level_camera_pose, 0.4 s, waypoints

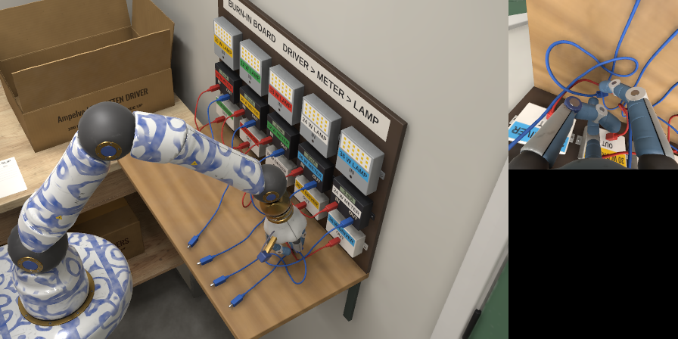R 111 1014 823, 28 95 13, -49 2 87, 28, tips 0 27 99, 17 9 147, -17 10 147. Base. Camera 1053, 1 68 73, 100 -2 0
R528754456528595513451502587028t500500500i500500500m500500500 B500500500

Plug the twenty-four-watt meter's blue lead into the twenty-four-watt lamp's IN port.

R527755457529595512467498594028t500501502
